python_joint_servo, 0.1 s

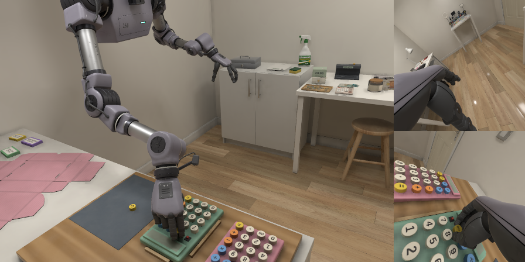R joints 14 20 62 -15 -57 66, 499 -541 53, 1 -1 -100, 47 -88 1, 12, tips 15 33 124, 22 61 125, 5 60 124, -12 43 56, -28 41 51. L joints -40 50 135 13 -55 42, 326 365 202, 0 0 -100, -100 0 0, 96, tips 15 12 123, 26 -105 124, 5 -106 125, -16 -106 122, -40 -102 103. Torso joints 692. Base. Camera 800 -1012 588, -39 82 -42, 91 40 -8
right.servo_j([0.239, 0.353, 1.077, -0.258, -0.997, 1.159])
right.gripper.move(0.012)
right.move_thumb(0.015, 0.033, 0.124)
right.move_index(0.022, 0.061, 0.125)
right.move_middle(0.005, 0.060, 0.124)
right.move_ring(-0.012, 0.043, 0.056)
right.move_little(-0.028, 0.041, 0.051)
left.servo_j([-0.690, 0.871, 2.364, 0.220, -0.958, 0.730])
left.gripper.move(0.096)
left.move_thumb(0.015, 0.012, 0.123)
left.move_index(0.026, -0.105, 0.124)
left.move_middle(0.005, -0.106, 0.125)
left.move_ring(-0.016, -0.106, 0.122)
left.move_little(-0.040, -0.102, 0.103)
torso.move(0.692)
base.move(0.000, 0.000, 0.000)

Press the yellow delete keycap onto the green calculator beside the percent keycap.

right.servo_j([0.242, 0.355, 1.078, -0.245, -1.008, 1.151])
right.move_thumb(0.015, 0.032, 0.124)
right.move_index(0.022, 0.062, 0.125)
right.move_middle(0.005, 0.061, 0.124)
right.move_little(-0.028, 0.041, 0.050)
left.servo_j([-0.697, 0.885, 2.366, 0.216, -0.953, 0.745])
